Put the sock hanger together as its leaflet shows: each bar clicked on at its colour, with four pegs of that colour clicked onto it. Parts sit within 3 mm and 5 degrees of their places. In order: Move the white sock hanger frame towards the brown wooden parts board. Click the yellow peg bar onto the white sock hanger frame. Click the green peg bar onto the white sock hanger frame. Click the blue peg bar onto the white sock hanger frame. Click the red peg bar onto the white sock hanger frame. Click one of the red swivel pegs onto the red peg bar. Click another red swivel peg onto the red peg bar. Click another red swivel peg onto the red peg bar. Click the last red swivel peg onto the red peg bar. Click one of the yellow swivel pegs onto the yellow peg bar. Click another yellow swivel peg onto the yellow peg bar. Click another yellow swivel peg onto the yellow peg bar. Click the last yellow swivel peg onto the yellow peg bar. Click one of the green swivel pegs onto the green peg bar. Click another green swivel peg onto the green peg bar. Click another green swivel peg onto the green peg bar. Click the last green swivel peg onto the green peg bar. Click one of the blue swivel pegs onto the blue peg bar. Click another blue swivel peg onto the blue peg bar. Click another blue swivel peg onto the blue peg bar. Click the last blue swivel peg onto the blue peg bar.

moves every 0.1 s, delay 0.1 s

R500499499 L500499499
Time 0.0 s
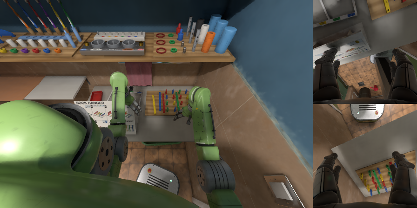C554 R547651325500600500407500536126t518426647i518574647m482574647r482426647e549608250 L453646344500600500593500464126t518574647i518426647m482426647r482574647e457609272 E521554

R502500500t500506500i500494500m500494500r500506500 L496499499500496501500
R503501502500501500500t500512500i500489500m500489500r500511500 L490499499499489502500
R505503503500502500500t500511500i500489500m500489500r500511500 L483499498499485503500
R505503504t500509499i500490499m500490499r500510499 L477498499499484504500
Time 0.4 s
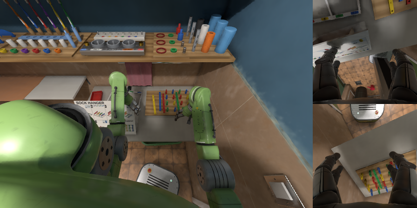C554 R548651325500600500407500537113t518435647i518565647m482565647r482435647e549608251 L450646344498600499596502473126t518574647i518426647m482426647r482574647e457608272 E521554

R505503504500502500500t500506500i500489500m500489500r500511500 L471498499499485506500
R505503504501502500500t500505500i500489500m500489500r500511500 L465498498498487507500
R507505505501502500500t500505500i500488500m500488500r500512500e501502501 L460497497498490507500e494502510
R508505507500503500500t500507500i500489500m500489500r500511500e503502508 L456495497498492508500e496502507
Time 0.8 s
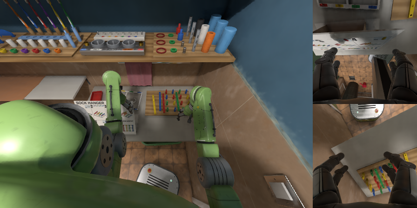C554 R550653328500600500408500539092t518444647i518552647m482552647r482448647e550609252 L437645344491599495599509493126t518574647i518426647m482426647r482574647e455607274 E521554

R509505508500503500500t500508500i500489500m500489500r500511500 L453495496497495509500
R510505509500503500500t500508500i500488500m500488500r500512500 L452496493496499508500
R511507509500504500500t500509500i500488500m500488500r500512500 L452498490497501507500
R511508510501504500500t500509500i500488500m500488500r500512500 L452500487497501507500
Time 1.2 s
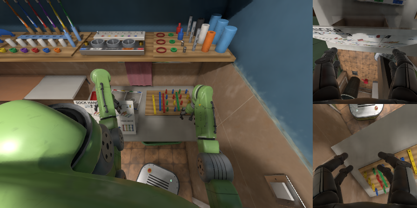C554 R554655332500600499410500544068t518454647i518537647m482537647r482463647e551609256 L417643342481598490598519498126t518574647i518426647m482426647r482574647e452607278 E521554

R512508511501504500500t500509500i500488500m500488500r500512500 L455503484498500506500
R514508512501505500500t500511500i500494500m500494500r500506500 L458506481498499505500e491508497
R515509512501505500500t500512500i500494500m500494500r500506500 L461511476499498503500
R515509513501505500500t500512500i500497500m500497500r500503500 L465516472500497502500e495508488
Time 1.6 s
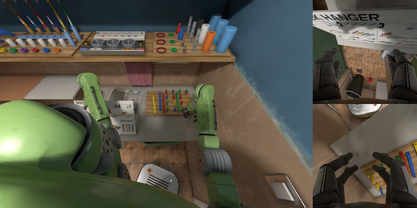C554 R560659337500600500413500550043t518467647i518526647m482526647r482474647e553610261 L398645335475596487597525499126t518574647i518426647m482426647r482574647e447611279 E521554

R514509513500505500500t500504499i500491498m500491498r500509498 L473522468502494500500
R514509513500505500500t500511496i500480493m500480493r500520493 L483528465504490498500
R514509512501505499500t500503499i500497499m500497499r500503499 L493531463505488496500
R515509512501505499500t500501501i500507502m500507502r500493502 L500533463505487495500
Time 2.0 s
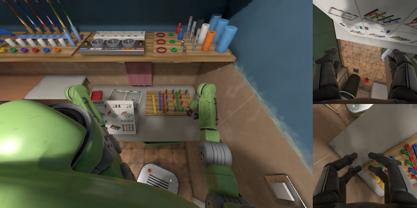C554 R565663343500600499417500556017t518479645i518512643m482512643r482488643e556610267 L388656322478597487597523511126t518574647i518426647m482426647r482574647e447615273 E521554

R514508512501505500500t500497502 L505533463505487494500
R513508512501505500500 L508533463505488494500
R512508511501504500500 L512532464505488494500
R511506509501503500500 L514531464504487493500
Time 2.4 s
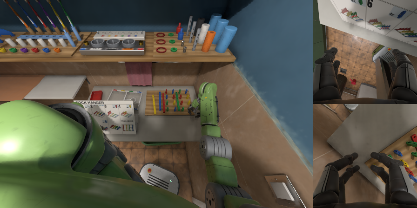C554 R571667349500600499421500562029t518477646i518522646m482522646r482478646e558610273 L390670307489599492595513529126t518574647i518426647m482426647r482574647e453620263 E521554

R510505508501503500500i500501500m500501500r500499500 L517531464504487493500
R509506508501503500500 L518531464504486493500
R509505507501503500500 L518528466504485495500
R507504506501503500500 L515524469503485497500
